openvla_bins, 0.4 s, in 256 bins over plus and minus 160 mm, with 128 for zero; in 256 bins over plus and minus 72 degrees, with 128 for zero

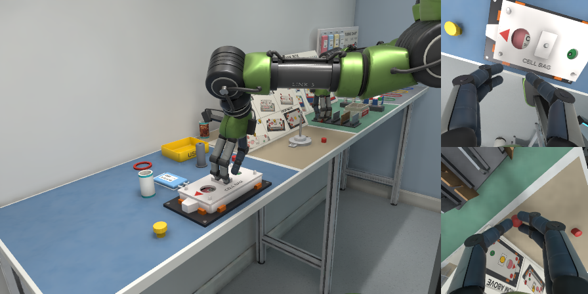R 399 -121 1295, 6 95 29, 22 28 -94, 7, tips 0 -11 144, 12 13 146, -12 13 146. L 19 56 729, -14 93 35, 54 -22 81, 37, tips 0 28 146, 12 -27 146, -12 -27 146. Base. Camera 1248, -5 -94 -34

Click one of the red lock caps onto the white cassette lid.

67 113 89 128 126 128 0 128 128 128 128 128 128 128 128 128 136 146 76 132 109 137 76 128 128 128 128 128 128 128 128 128 128 128 128
